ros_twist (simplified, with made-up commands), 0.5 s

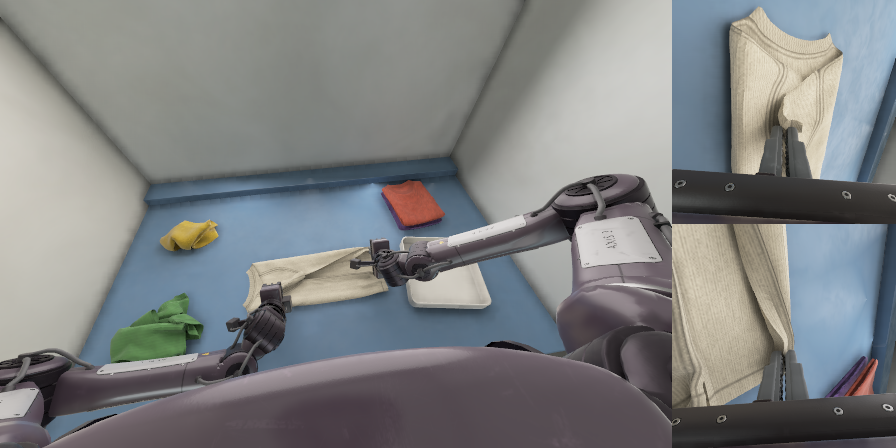R 483 -194 25, 68 0 -73, 73 0 68, 3. L 387 119 32, 68 0 -74, 74 0 68, 4. Base. Camera 127 -12 691, 59 -9 -80, -16 -99 0

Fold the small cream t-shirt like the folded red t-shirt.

right_twist: {linear: {x: 0.000, y: 0.000, z: -0.001}, angular: {x: 0.00, y: 0.00, z: 0.00}}
right_gripper: {position: 0.021}
left_twist: {linear: {x: -0.001, y: 0.000, z: 0.000}, angular: {x: 0.00, y: -0.01, z: 0.00}}
left_gripper: {position: 0.027}
cmd_vel: {linear: {x: 0.000, y: 0.000}, angular: {z: 0.000}}
